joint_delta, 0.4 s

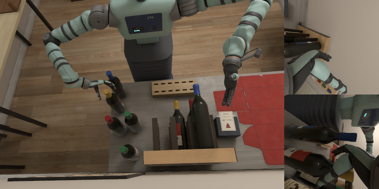R joints 23 80 -27 114 145 -68 -105, 388 -243 240, 52 41 -74, -62 79 0, 81, tips 13 -10 103, 18 89 104, 3 90 105. L joints 126 95 -123 117 -11 -19 -64, 560 287 560, 71 -46 53, -60 0 80, 81, tips 12 11 103, 18 -89 104, 3 -89 106. Torso joints 330. Base. Camera 799 60 1140, -39 -10 -91, 2 99 -12

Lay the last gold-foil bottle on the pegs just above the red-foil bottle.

R510446468463457495489500t500500500 L499499500499499500501500t500500500i499501500m500500500 B500500500
